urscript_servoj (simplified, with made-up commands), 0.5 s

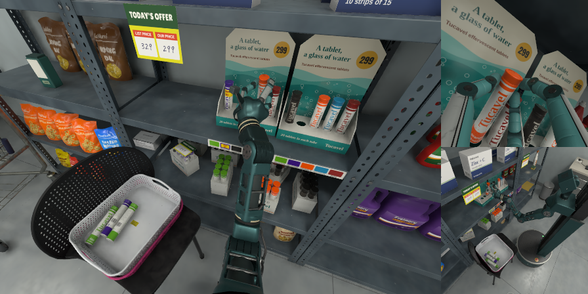R joints 4 33 110 36 -42 56, 708 -37 581, 88 -34 33, -36 -93 -1, 26, tips 0 -33 158, 15 8 154, -12 7 152. Torso joints 310. Base. Head 9 43. Camera 112 13 851, 73 12 -68, 16 -99 0
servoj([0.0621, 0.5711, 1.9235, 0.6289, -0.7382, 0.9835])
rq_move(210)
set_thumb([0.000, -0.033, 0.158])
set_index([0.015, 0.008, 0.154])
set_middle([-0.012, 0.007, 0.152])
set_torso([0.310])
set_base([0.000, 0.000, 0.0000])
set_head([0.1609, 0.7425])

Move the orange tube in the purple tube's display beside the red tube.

servoj([0.0654, 0.5569, 1.9089, 0.6585, -0.7133, 0.9439])
rq_move(235)
set_thumb([0.000, -0.025, 0.156])
set_index([0.015, 0.009, 0.154])
set_middle([-0.008, 0.005, 0.151])
